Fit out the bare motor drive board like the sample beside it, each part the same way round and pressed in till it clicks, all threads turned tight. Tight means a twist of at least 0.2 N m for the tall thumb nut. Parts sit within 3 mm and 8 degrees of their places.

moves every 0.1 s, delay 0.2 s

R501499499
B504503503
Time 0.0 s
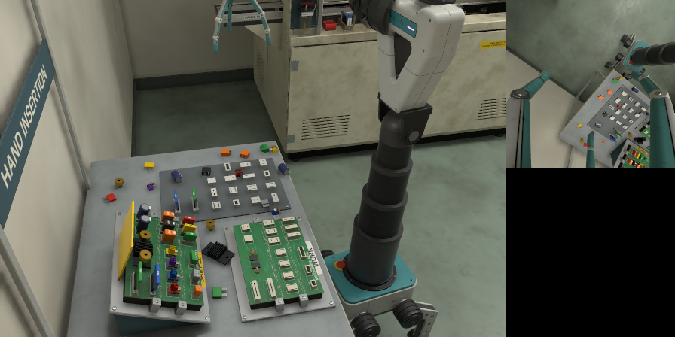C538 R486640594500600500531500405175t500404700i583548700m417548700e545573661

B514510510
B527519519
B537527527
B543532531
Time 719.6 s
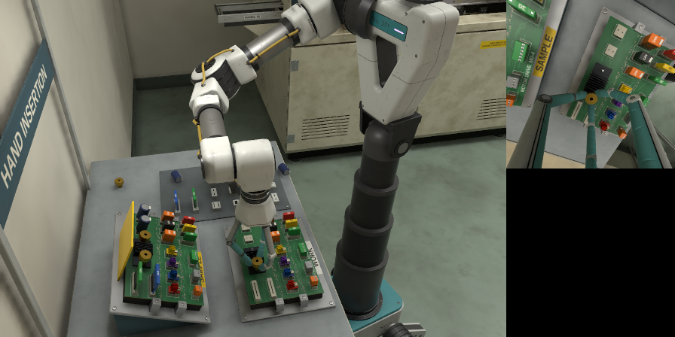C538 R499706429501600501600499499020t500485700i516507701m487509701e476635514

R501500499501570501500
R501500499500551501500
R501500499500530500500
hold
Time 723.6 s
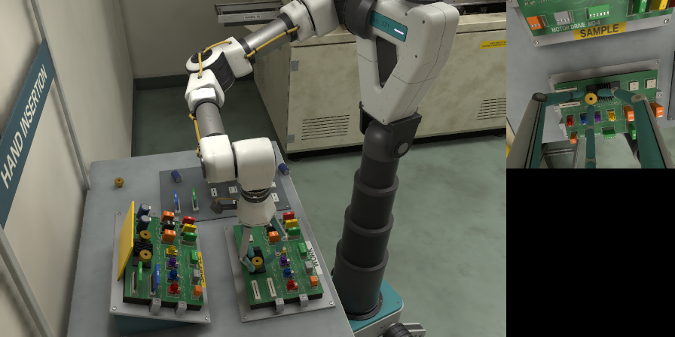C538 R499705429501600501538499593033t500478700i520512700m480511700e472627514

R501499500499427499500
R501500500500428499500
R501500500500428499500
R502500499499428499500
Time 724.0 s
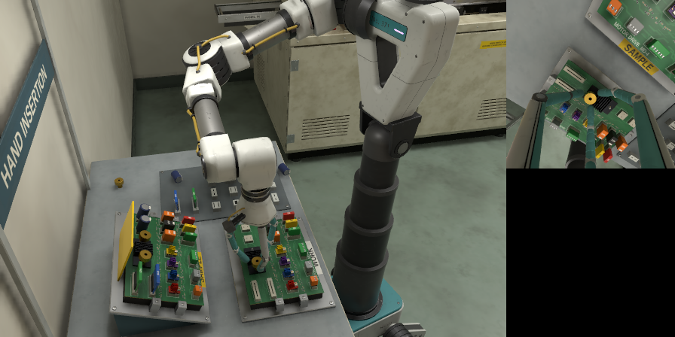C538 R499705430501600500460500591033t500478700i520512700m480511700e471623513

R502499500499427499500
R501499500499427499500
R501499500499427500500
R501499500499428500500
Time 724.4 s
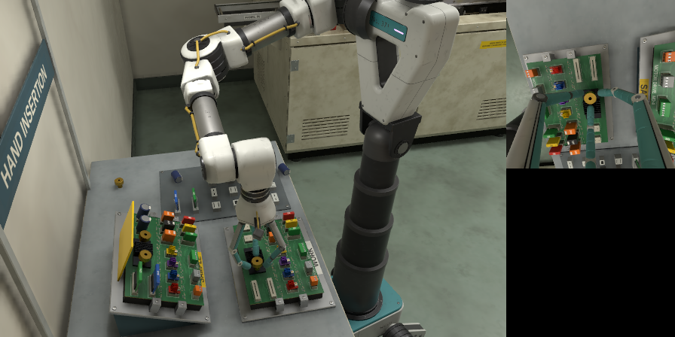C538 R499705430501600501406501535033t500478700i520512700m480511700e470619512

R502500500499428500500
R502500500499428499500
R501499500499427499500
R501499500500427499500
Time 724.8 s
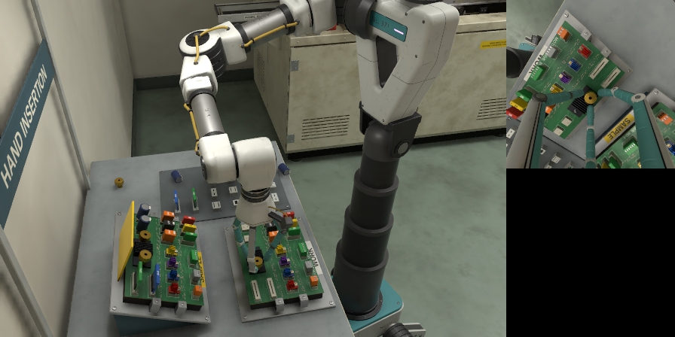C538 R499705430501600501409501458033t500478700i520512700m480511700e469616511

R501499500500439500500
R501499499500461500500
R501499499500481500500
hold
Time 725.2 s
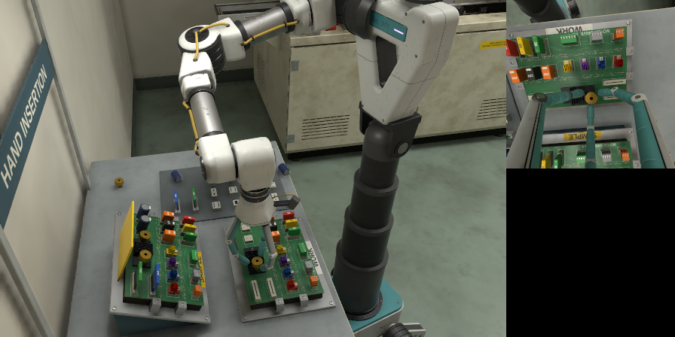C538 R499705430501600501466501406033t500478700i520512700m480511700e469613511

hold
hold
Rt500504500i497498500m503498500
R501500500t500506500i495497500m505497500
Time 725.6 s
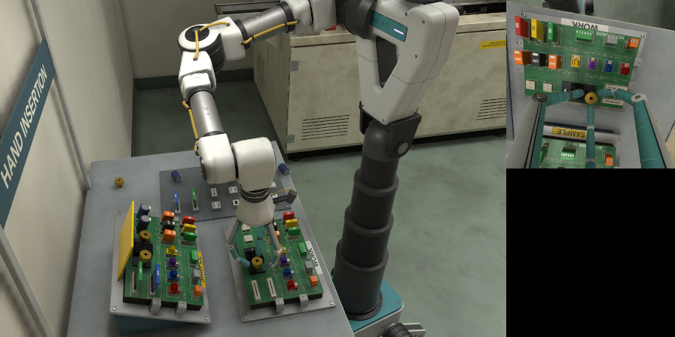C538 R499705430501600501482501402033t500478700i520512700m480511700e469612510

Rt500506500m505497500
Rt500506500i495497500m505497500
Rt500501500i499500500m505497500
Rt500505498i493496497m507496497
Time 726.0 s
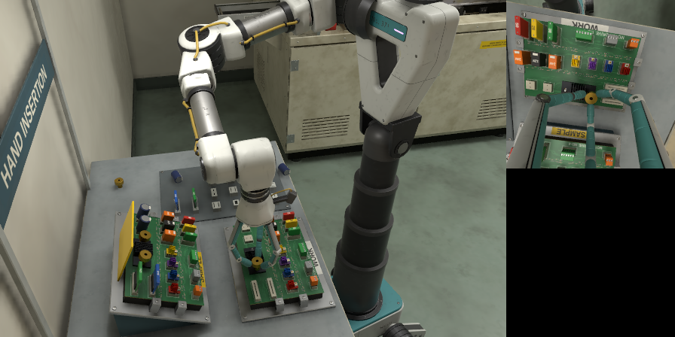C538 R499705430501600501482501402022t500484700i516510700m485509700e469612510

Rt500510496i486492494m513493494
Rt500513495i483490493m515491493
R501499499500503500500t500510497i486492495m512493495
R501499499500522500500m513494495
R501499499500543501500i485492495
R502499499501560501500t500510497
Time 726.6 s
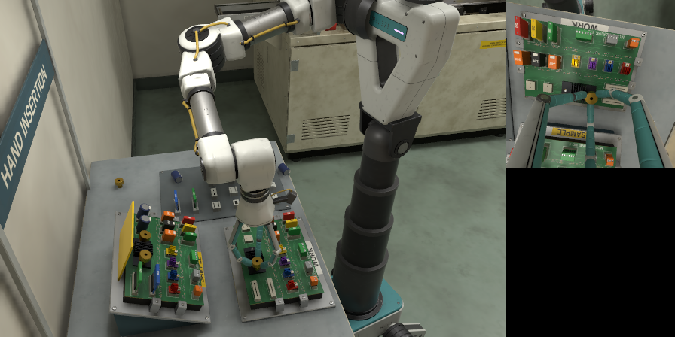C538 R499706430502600501480501402020t500485699i516509699m486507699e469613510

R502499499501568501500m513493495
R501499499501571501500t500511496i483492494m514493495
R501499499501572501500t500513495i481492493m516492494
R501499499501572501500t500514495i480491493m517491493e502513505
